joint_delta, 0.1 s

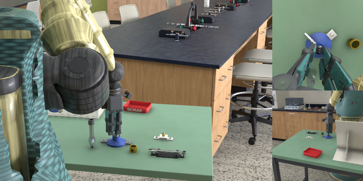R joints 129 -17 -19 122 -109 28 3, 603 -279 924, 0 0 -100, -95 -32 -1, 19. Torso joints 741. Camera -848 -328 1575, 95 -3 -32, -3 -100 0

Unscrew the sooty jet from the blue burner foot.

R498501500494493500718500
